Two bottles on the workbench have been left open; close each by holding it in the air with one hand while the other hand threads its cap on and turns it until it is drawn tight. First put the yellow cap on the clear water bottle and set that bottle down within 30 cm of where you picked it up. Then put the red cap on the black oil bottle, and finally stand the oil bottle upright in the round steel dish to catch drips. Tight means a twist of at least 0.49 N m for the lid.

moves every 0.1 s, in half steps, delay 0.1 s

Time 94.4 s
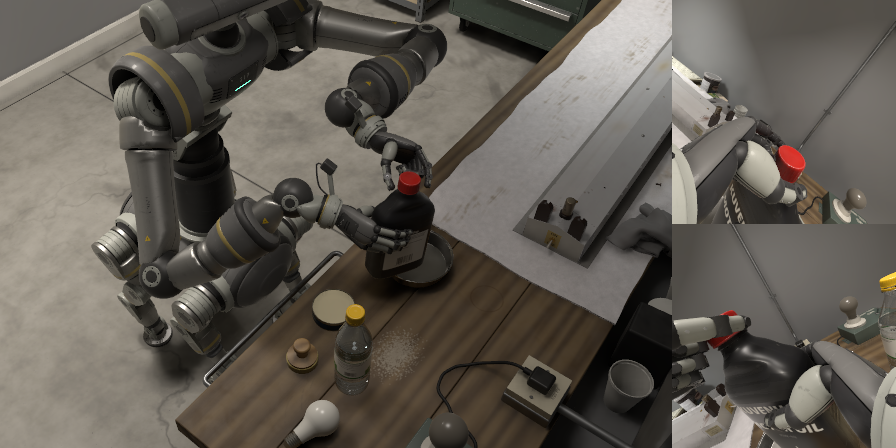C547 R535735462587532538540498409051t508506604i516570605m502570605r489570602l478570592e422766455 L538712464510531405401500490034t513493604i513429605m505464562r492466556l482467550e553708567

hold
Lt500495500i500505500
Lt500496500i500505500
Lt500496500i500505500
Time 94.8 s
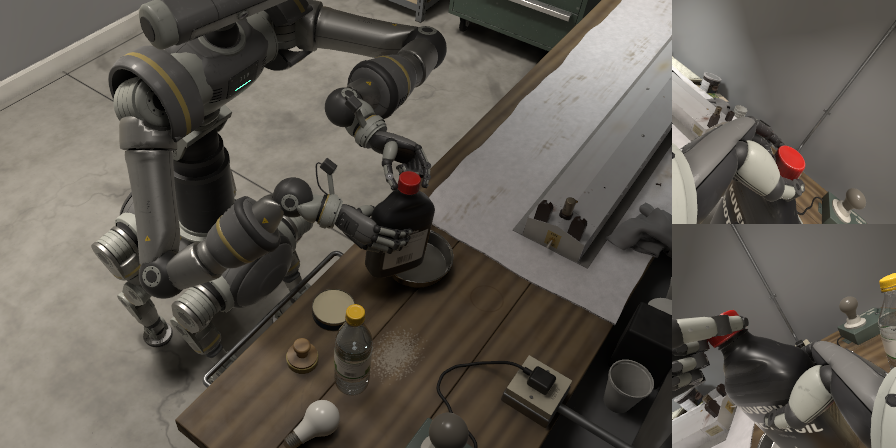C547 R535735462587532538540498409051t508506604i516570605m502570605r489570602l478570592e422766455 L538711464510531405401500490025t513487604i513434605m505464562r492466556l482467550e553709567

Lt500496500i500505500
Lt500501500i500505500
Lt501487497i502513497m500500499r500500499l500500499
Lt502473492i503526491m500500498r500500497l501500498
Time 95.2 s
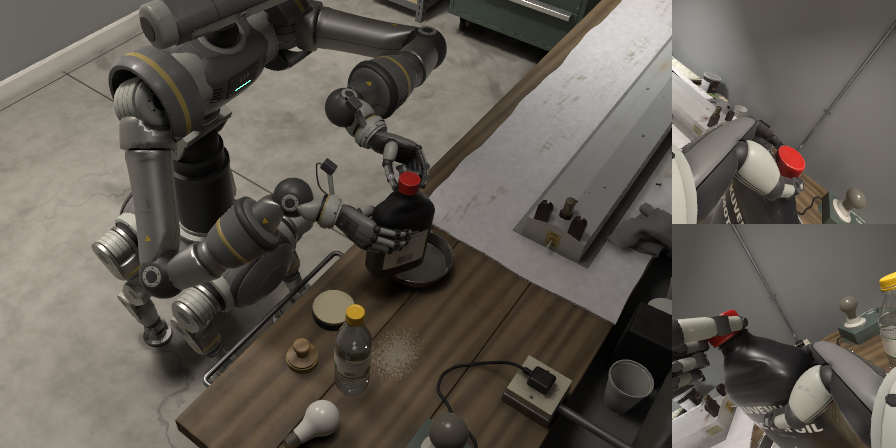C547 R535735462587532538541498409051t508506604i516570605m502570605r489570602l478570592e422766455 L538712464510531405401500490022t513486605i513438606m505464562r492466556l482467550e553709567

L498500499500502500500t504462485i505535484m500500497
L498500499500516500500t503470490i504527490l501500498e504524520
L501500498500530500500t502474492i504523492m500500497r500500498l501500498e507548538
L504500501500536500500t502473492i502526491r500500498e507546546
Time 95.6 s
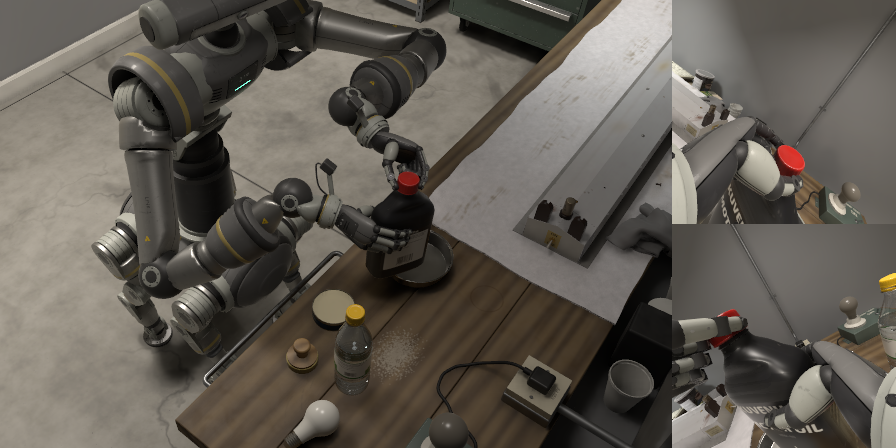C547 R534735462587532538540498409051t508506604i516570605m502570605r489570602l478570592e422765455 L537712463502531405400500498019t514483604i516440605m505464559r492466553l483467548e554711568

L504498498500538500500t501469489i501529488m500500497r500500498l500500498
Rt504539490m502488497l500498500 L501498498500538500500t503466487i505532486r500500498l500500498
L500500500500538500500t503473491i504525491m500500498r500500498
L503500500498538499500m500500498r500500498l500500498
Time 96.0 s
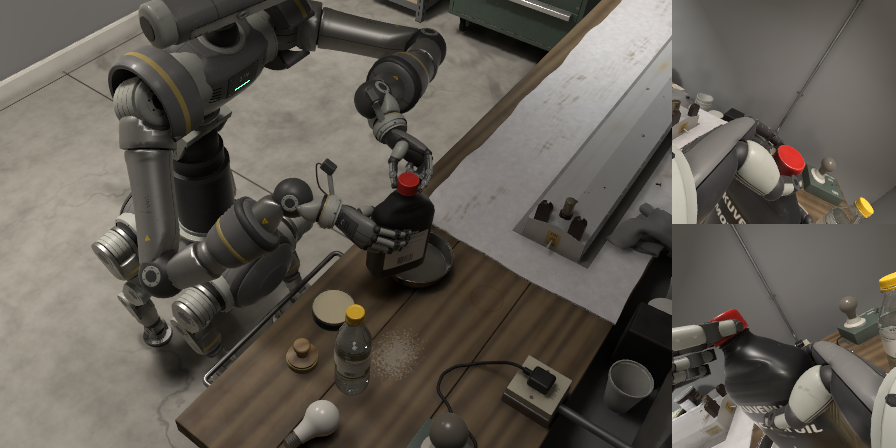C547 R535735462587532538540498409051t508506604i516570605m502570605r489570602l478570592e422765455 L537712463476531408403500526019t513483604i514440605m505464555r492466550l483467546e556717578

L503500500500538500500t502474492i503524492r500500498
L500500500500540500500t502483496i503516496m500499498l500499498e506468529
L500500500500540500500t502480495i503519495r500499499
L500500500500538500500t503476493i503522493
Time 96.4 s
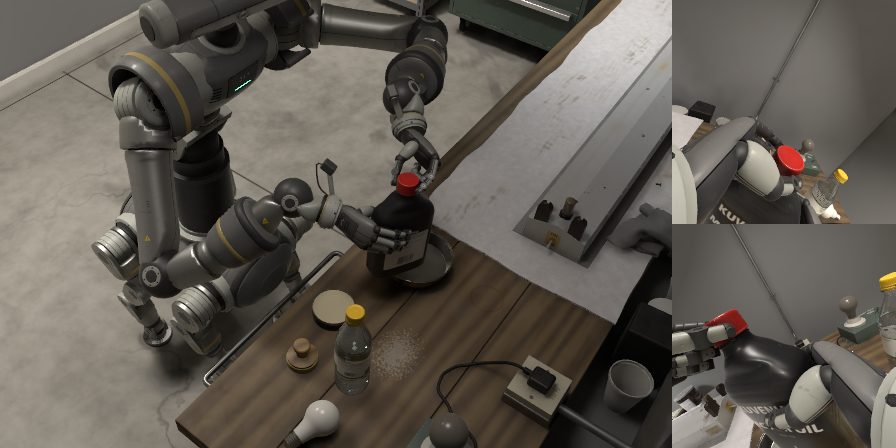C547 R535735462587532538540499409051t508506604i516570605m503570605r489570602l478570591e422766455 L537712463450531419415500552020t513483604i513440605m505463553r492467548l482467544e557714586

L498500499500536500500t502478494i502520494l500499499
Rt504538491l500497501 L498500499500528500500t503474493i503524492r499499499
L503498500500520500500t503471490i503528489e495450496
L503500500500516500500t504468488i504531487l500499500
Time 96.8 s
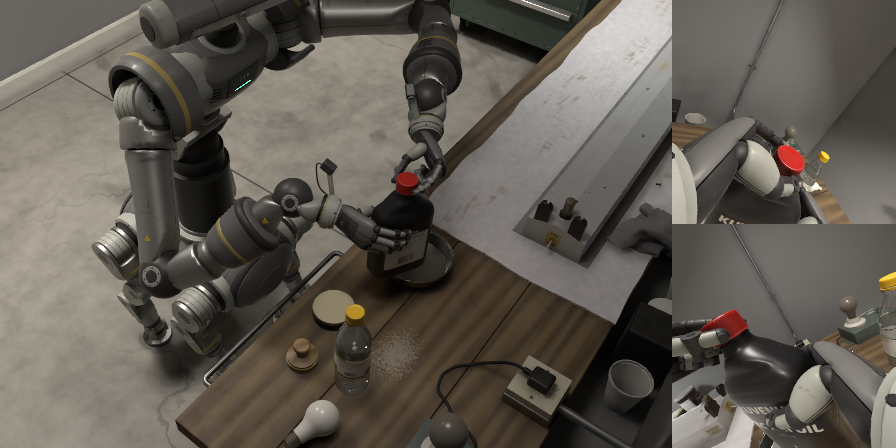C547 R535735462587532538540498409051t507506604i516570605m503570605r489570602l478570592e422766455 L537712463433531433429500571019t513483604i514440605m505463553r492465547l482465543e557701588

L500498497500516500500t502471490i499527489r500499499e502526491
Rl500498500 L498496499500520500500t501465486i495530486
L497498500500528500500t504464486i502532486r500499500
L500500500500536500500t505472491i503525491r500499500
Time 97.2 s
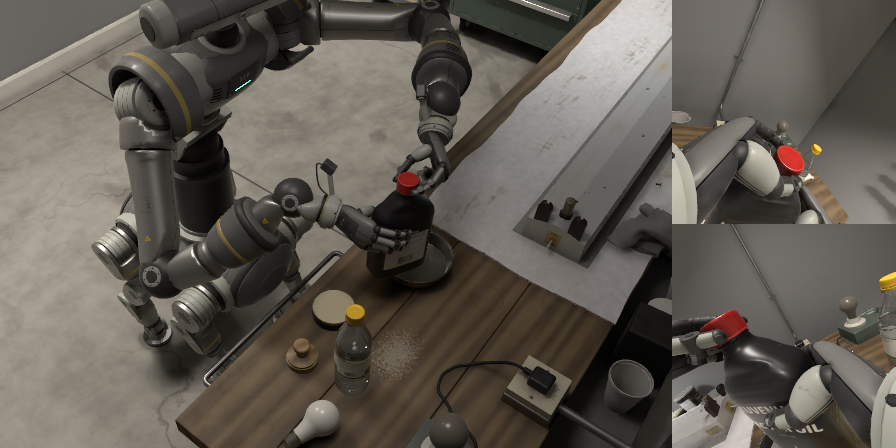C547 R535735462587532538540499409051t508506604i516570605m503570605r489570602l478570592e422766455 L537712463424531443440500580019t512483604i514440605m505463553r492464547l482465542e557705586

L498498499498538499500t505472491
L498498499498534499500t504473491i501524491
L497496500498520499500t504469489i499528489
Lt505468488i501529488
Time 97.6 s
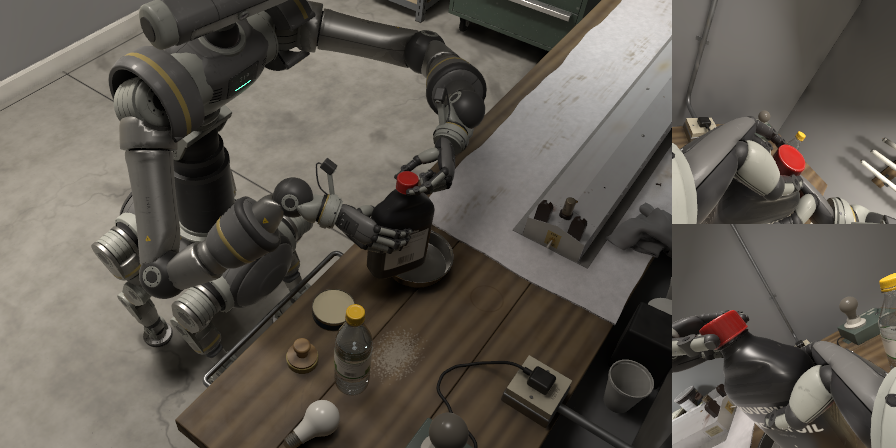C547 R535735462587532538540498409051t507506604i516569605m503570605r489570602l478570592e422766455 L537712463412531463461500592019t513483604i515440605m505463553r492464547l482465543e555718578

Lt506471490i502526490
L500498500500500500500t505475492i500523492
Lt506477494i502520494
L499498502t505481495i499517495
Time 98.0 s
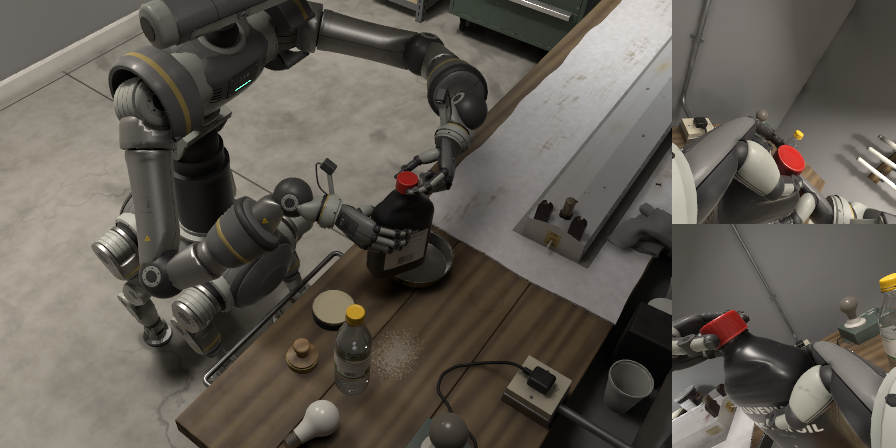C547 R535735462587532538541498409051t507506604i516569605m503570605r489570602l478570592e422766455 L537712463412531464462500593019t513483604i515440605m505463553r492464547l482465543e555719576

Lt503489498i500510498
Lt501497500i501503500
Lt501500500i501500500
Lt501500500i501500500
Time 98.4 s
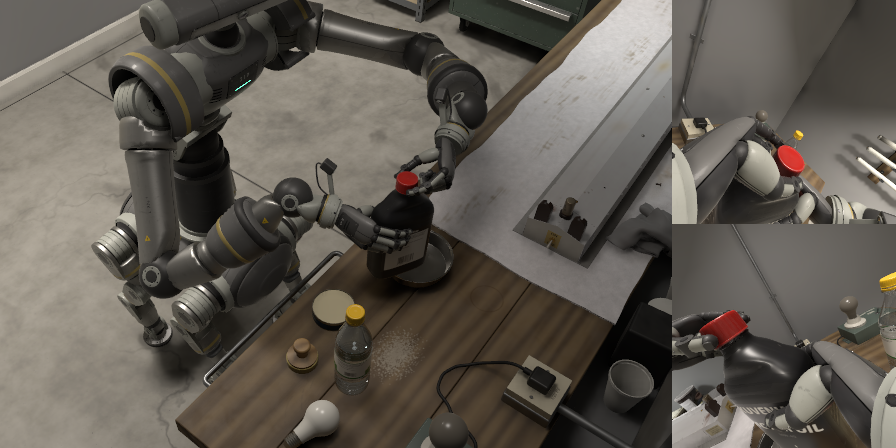C547 R535735462587532538541498409051t507506604i516569605m503570605r489570602l478570592e422766455 L536712464412531464462501593022t512485604i514439605m505463553r492464547l482465543e555719576

Lt501500500i501500500
Lt501501500i501500500
Lt501503500i501497500
Lt501508500i500492500m500501504r500501503l500501503
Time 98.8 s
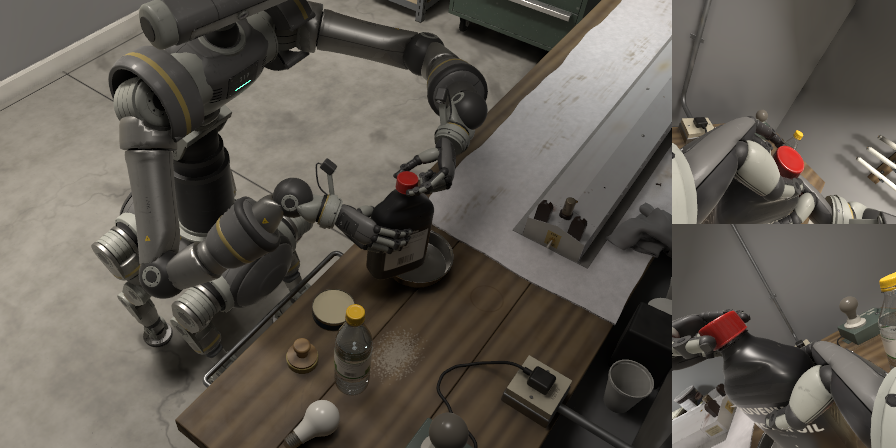C547 R535735462587532538541498409051t507506604i516569605m503570605r489570602l478571591e422766455 L536712464412531464462500593024t513486604i516438605m505463553r492464547l482465543e555719576

Lt500508500i498490500m500501506
Rt507539491m500488498l500496501 Lt500505500i498493500m500501506r500502506l501502505
Li498497500m500500505r500500503l500501503
Lm500500502r500499503l500500502
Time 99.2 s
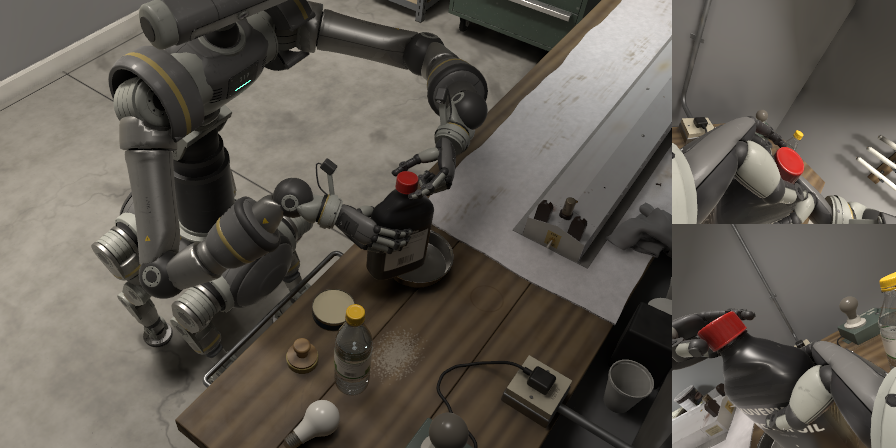C547 R535735462587532538541498409051t506506604i516569605m502570605r489571602l478571592e422766455 L537712464412531464462500593035t513494604i514429606m505464558r492465551l482466547e555719576

Rl500498500 L499500502500496500500t500499500i499500500m500500503r500500502l500500501
L502498504500480500500m500500503l500500501
L503498505500468500500m500499503l500500501
L500496506500462500500m500499503r500500501l500500501e509440545
